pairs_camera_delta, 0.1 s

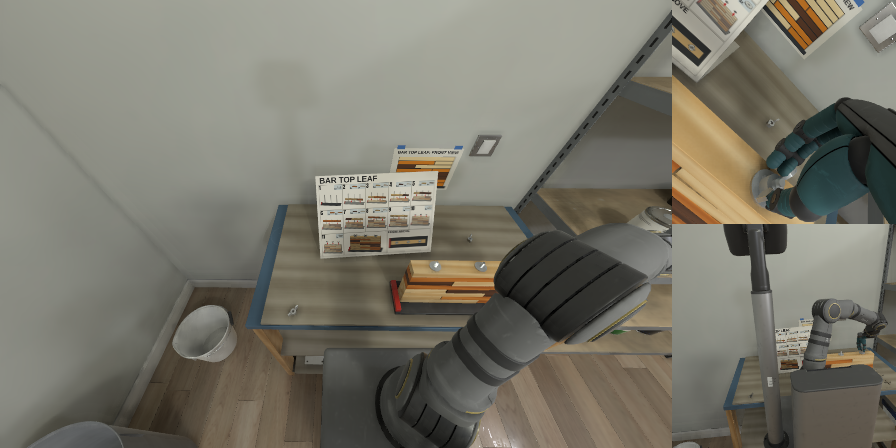R 493 99 576, -1 69 73, 3 -73 69, 14, tips 2 25 104, 17 50 104, 5 52 105. Base. Head 0 47. Camera 713, 0 -68 -73

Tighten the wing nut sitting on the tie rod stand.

position x=+1 y=-2 z=+2 rotation rx=+0.0 ry=+10.6 rz=+11.3 grip=-14 thumb thumb_x=+10 thumb_y=+6 thumb_z=+0 index index_x=+0 index_y=+0 index_z=+0 middle middle_x=-1 middle_y=-2 middle_z=+0 | base forward=+0 left=+0 turn_left=+0.0
